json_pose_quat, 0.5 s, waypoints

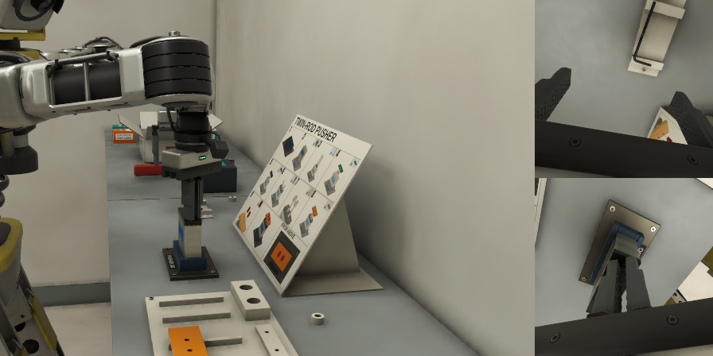R 355 -109 116, 0 1 -100, -79 -62 -1, 7. L 383 256 142, 0 0 -100, 100 0 0, 110. Base. Camera 193 -1206 436, 26 94 -22, 97 -26 3
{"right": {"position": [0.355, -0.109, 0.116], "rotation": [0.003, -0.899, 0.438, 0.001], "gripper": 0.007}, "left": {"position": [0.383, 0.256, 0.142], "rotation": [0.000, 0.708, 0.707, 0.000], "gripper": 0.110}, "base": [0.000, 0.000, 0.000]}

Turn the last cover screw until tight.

{"right": {"position": [0.355, -0.110, 0.115], "rotation": [0.003, -0.554, 0.832, -0.001], "gripper": 0.000}, "left": {"position": [0.382, 0.256, 0.142]}}
